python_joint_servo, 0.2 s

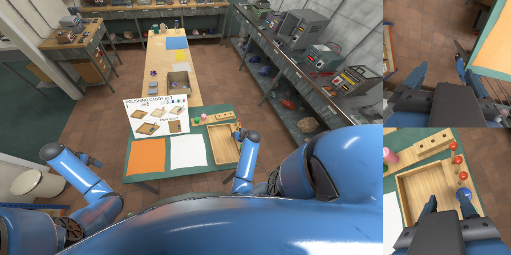R joints 33 -7 111 12 -73 -22, 459 -408 109, 54 -11 -84, -20 -98 0, 55. L joints 40 15 100 0 -115 -40, 410 492 156, 0 0 -100, 0 -100 0, 94. Torso joints 836. Base. Head -12 57. Camera 98 -15 869, 53 -11 -84, -21 -98 0
right.servo_j([0.574, -0.125, 1.939, 0.207, -1.274, -0.378])
right.gripper.move(0.055)
left.servo_j([0.698, 0.254, 1.753, -0.001, -2.007, -0.698])
left.gripper.move(0.094)
torso.move(0.836)
base.move(0.000, 0.000, 0.000)
head.move(-0.210, 0.996)

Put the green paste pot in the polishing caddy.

right.servo_j([0.434, -0.101, 1.920, 0.164, -1.264, -0.297])
left.servo_j([0.695, 0.255, 1.752, -0.001, -2.007, -0.696])
